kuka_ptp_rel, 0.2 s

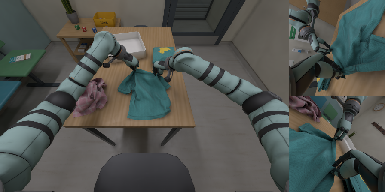R joints 62 43 -48 99 70 -71 35, 574 -70 880, 14 0 -99, 71 70 10, 0, tips 12 34 104, 18 45 105, 2 42 106. L joints 62 24 -24 75 95 -96 -41, 610 61 893, 37 0 -93, 17 98 6, 0, tips 15 -38 105, 19 -49 107, 4 -35 101. Torso joints 210. Base. Head 0 48. Camera 157 0 1317, 54 0 -84, 0 -100 0

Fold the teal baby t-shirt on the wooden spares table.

R: PTP_REL {A1 1.03, A2 -1.56, A3 -0.44, A4 -5.34, A5 2.27, A6 2.38, A7 -6.20}
L: PTP_REL {A1 0.73, A2 -1.52, A3 0.43, A4 -5.04, A5 -1.75, A6 2.42, A7 -5.16}
L: SET_middle({middle_x -0.1, middle_y -1.6, middle_z 0.5})
